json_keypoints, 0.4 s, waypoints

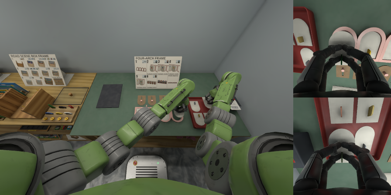R 546 -516 83, 0 0 -100, 0 100 0, 0, tips 18 -8 146, 18 5 146, -18 7 146, -18 -9 146. L 467 -250 89, -6 -10 -99, 0 99 -10, 0, tips 18 6 146, 18 -7 146, -18 -9 147, -18 7 147. Base. Head 0 54. Camera 107 -4 754, 58 0 -81, 0 -100 0
{"right": {"points": [546.1, -515.8, 203.4, 546.4, -525.9, 83.4, 546.5, -505.9, 83.4], "thumb": [18.2, -7.8, 146.2], "index": [18.4, 5.1, 146.5], "middle": [-18.4, 7.4, 146.4], "ring": [-18.4, -9.2, 146.4]}, "left": {"points": [474.0, -237.9, 208.4, 466.7, -240.1, 88.2, 466.6, -260.0, 90.2], "thumb": [18.1, 6.0, 146.1], "index": [18.4, -6.9, 145.9], "middle": [-18.4, -9.3, 146.5], "ring": [-18.4, 7.1, 146.9]}, "base": [0.0, 0.0, 0.000], "head": [0.001, 0.948]}

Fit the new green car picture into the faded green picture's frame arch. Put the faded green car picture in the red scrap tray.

{"right": {"points": [548.0, -514.4, 196.4, 546.6, -524.4, 76.4, 546.5, -504.4, 76.4], "thumb": [18.1, -5.6, 144.7], "index": [18.4, 1.3, 144.7], "middle": [-18.4, 2.6, 144.3], "ring": [-18.4, -5.2, 144.9]}, "left": {"points": [473.2, -236.9, 199.0, 466.0, -239.1, 78.8, 465.9, -259.0, 80.9], "thumb": [18.1, 4.0, 145.2], "index": [18.4, -3.4, 144.3], "middle": [-18.4, -4.2, 144.5], "ring": [-18.4, 1.5, 144.0]}, "base": [-0.2, 0.0, 0.000]}
